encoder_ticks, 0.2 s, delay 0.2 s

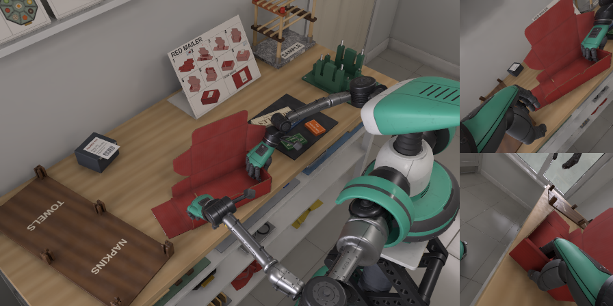R joints 76 36 -86 95 85 -49 -21, 482 3 29, 1 0 -100, 25 97 0, 3, tips 18 36 124, 24 55 126, 4 53 124, -13 50 121, -28 51 110. L joints 73 96 -63 114 102 -54 -7, 449 362 193, 1 -8 -100, -91 42 -5, 35, tips 15 -22 124, 21 -72 125, 4 -72 125, -13 -72 122, -27 -74 109. Torso joints 270. Base. Camera -58 1030 1330, 38 -59 -71, -84 -55 0
2912,2453,1071,3127,3020,1495,1810,3,18,36,124,24,55,126,4,53,124,-13,50,121,-28,51,110,2875,3141,1329,3350,3213,1438,1968,35,15,-22,124,21,-72,125,4,-72,125,-13,-72,122,-27,-74,109,270,0,0,2048

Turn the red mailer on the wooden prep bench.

2896,2428,1121,3009,3189,1380,1476,0,19,65,109,19,36,117,5,46,121,-12,48,120,-28,51,110,2875,3141,1329,3350,3213,1438,1968,35,15,-21,124,21,-72,125,4,-72,126,-13,-73,122,-27,-74,109,270,0,0,2048
